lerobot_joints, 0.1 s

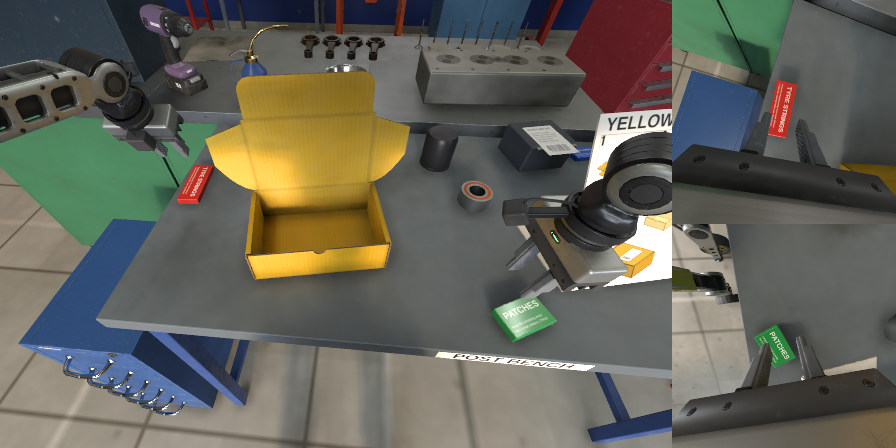R joints 106 71 -123 125 83 -67 -43, 355 -277 106, 7 7 -100, 99 10 7, 35. L joints 83 43 -92 63 79 -57 22, 644 335 124, 44 -1 -90, -1 -100 0, 35. Torso joints 478. Base. Head 0 49. Camera 118 0 498, 66 0 -75, 0 -100 0
{"right_j1.pos": 106.1, "right_j2.pos": 71.4, "right_j3.pos": -123.1, "right_j4.pos": 124.8, "right_j5.pos": 83.3, "right_j6.pos": -66.9, "right_j7.pos": -42.5, "right_grip.pos": 32, "left_j1.pos": 83.1, "left_j2.pos": 43.5, "left_j3.pos": -92.2, "left_j4.pos": 62.7, "left_j5.pos": 79.1, "left_j6.pos": -57.1, "left_j7.pos": 22.1, "left_grip.pos": 32, "t1.pos": 478.2, "forward.pos": 0.0, "left.pos": 0.0, "turn_left.pos": 0.0, "pan.pos": 0.0, "tilt.pos": 49.0}

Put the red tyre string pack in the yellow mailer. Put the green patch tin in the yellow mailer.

{"right_j1.pos": 106.8, "right_j2.pos": 74.3, "right_j3.pos": -123.6, "right_j4.pos": 125.1, "right_j5.pos": 83.5, "right_j6.pos": -70.4, "right_j7.pos": -54.0, "right_grip.pos": 32, "left_j1.pos": 83.1, "left_j2.pos": 43.5, "left_j3.pos": -92.2, "left_j4.pos": 62.7, "left_j5.pos": 79.1, "left_j6.pos": -57.1, "left_j7.pos": 22.1, "left_grip.pos": 32, "t1.pos": 478.2, "forward.pos": 0.0, "left.pos": 0.0, "turn_left.pos": 0.0, "pan.pos": 0.0, "tilt.pos": 49.0}
